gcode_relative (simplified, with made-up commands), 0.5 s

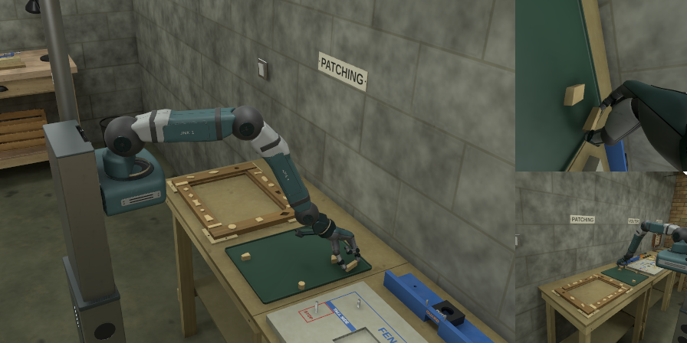R 668 -298 33, 11 -54 -84, 98 20 0, 32, tips 15 14 125, 15 77 126, 6 43 69. Base. Camera -255 -1377 1073, 42 78 -46, 88 -47 0

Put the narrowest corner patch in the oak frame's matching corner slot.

G91 G1 X5.2 Y39.5 Z30.0 A0.0 B-0.2 C3.1 S17.1
